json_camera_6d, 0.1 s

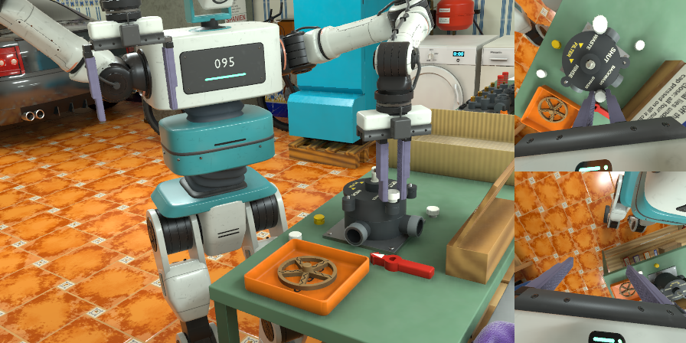R -230 -122 1042, 7 94 34, 91 -20 35, 128. L 264 42 1054, 7 94 34, 99 -11 10, 25. Camera 528, -7 -94 -34
{"right": {"position": [-0.230, -0.122, 1.042], "rotation": [-0.398, -0.282, 0.873, 0.915, -0.200, 0.352], "gripper": 0.128}, "left": {"position": [0.264, 0.042, 1.054], "rotation": [-0.135, -0.324, 0.936, 0.988, -0.112, 0.104], "gripper": 0.025}}

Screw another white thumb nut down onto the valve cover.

{"right": {"position": [-0.230, -0.122, 1.042], "rotation": [-0.396, -0.282, 0.874, 0.915, -0.199, 0.351], "gripper": 0.128}, "left": {"position": [0.264, 0.042, 1.053], "rotation": [0.333, -0.340, 0.879, 0.940, 0.051, -0.337], "gripper": 0.000}}
